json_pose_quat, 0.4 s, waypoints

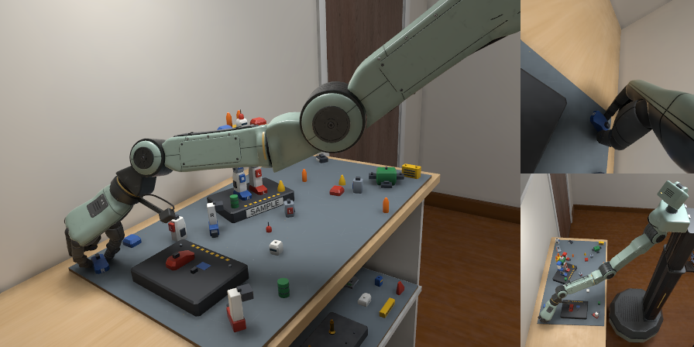R 798 372 27, 46 -11 -88, 29 96 3, 14, tips 18 31 149, 21 74 151, 8 52 90, -13 49 80. Base. Camera 34 723 476, 60 -71 -36, -78 -62 -8
{"arm": {"position": [0.798, 0.372, 0.027], "rotation": [0.242, 0.148, 0.959, -0.021], "gripper": 0.014, "thumb": [0.018, 0.031, 0.149], "index": [0.021, 0.074, 0.151], "middle": [0.008, 0.052, 0.090], "ring": [-0.013, 0.049, 0.080]}, "base": [0.000, 0.000, 0.000]}

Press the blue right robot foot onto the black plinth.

{"arm": {"position": [0.799, 0.373, 0.023], "rotation": [0.241, 0.147, 0.959, -0.019], "gripper": 0.000, "thumb": [0.021, 0.056, 0.142], "index": [0.024, 0.054, 0.143], "middle": [0.008, 0.052, 0.083], "ring": [-0.013, 0.049, 0.074]}}
